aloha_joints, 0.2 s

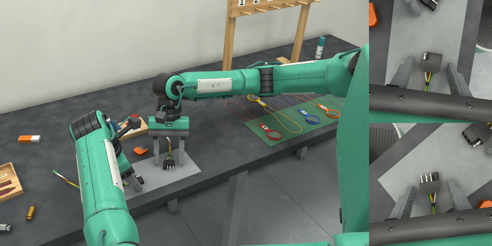R joints 51 40 -53 104 -99 92 -54, 546 -157 18, -11 36 -93, 96 28 0, 56. L joints 70 9 -73 69 -91 91 100, 613 -55 18, -29 -27 -92, -69 72 0, 56. Torso joints 560. Camera 297 539 682, 23 -78 -59, -96 -29 1
[1.214, 0.164, -1.266, 1.204, -1.586, 1.587, 1.750, 0.51, 0.882, 0.706, -0.922, 1.812, -1.722, 1.597, -0.936, 0.51, 0.560]

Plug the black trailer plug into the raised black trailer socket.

[1.213, 0.164, -1.264, 1.191, -1.579, 1.591, 1.738, 0.14, 0.885, 0.704, -0.923, 1.807, -1.718, 1.601, -0.947, 0.15, 0.559]
